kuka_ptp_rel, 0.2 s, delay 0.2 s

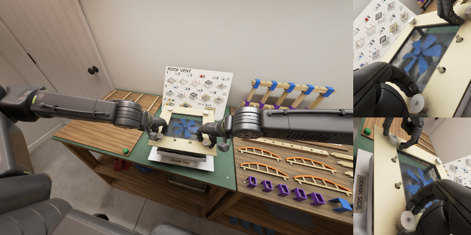R joints 111 37 -113 123 74 -42 41, 434 -16 145, 0 -2 -100, 58 82 -1, 34, tips 13 14 104, 20 61 104, 5 62 104, -8 34 56, -18 33 50. L joints 122 63 -125 140 59 -57 68, 419 173 147, 0 0 -100, -95 32 0, 34, tips 13 -16 104, 20 -63 105, 6 -62 105, -8 -34 55, -18 -32 50. Torso joints 725. Base. Camera 131 22 542, 71 19 -68, 26 -97 0

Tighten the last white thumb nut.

R: PTP_REL {A1 -0.04, A2 -0.03, A3 -0.01, A4 -0.07, A5 0.02, A6 0.02, A7 -0.05}
R: GRIP(35.0)
R: SET_thumb({thumb_x 0.0, thumb_y 0.9, thumb_z 0.0})
R: SET_index({index_x 0.0, index_y 1.0, index_z 0.3})
R: SET_middle({middle_x 0.1, middle_y 1.0, middle_z 0.2})
L: PTP_REL {A1 -0.01, A2 0.05, A3 -0.02, A4 0.06, A5 -0.04, A6 -0.01, A7 0.02}
L: GRIP(31.6)
L: SET_thumb({thumb_x 0.1, thumb_y -2.3, thumb_z 0.0})
L: SET_index({index_x 0.0, index_y 2.3, index_z 0.0})
L: SET_middle({middle_x 0.0, middle_y 2.6, middle_z 0.0})
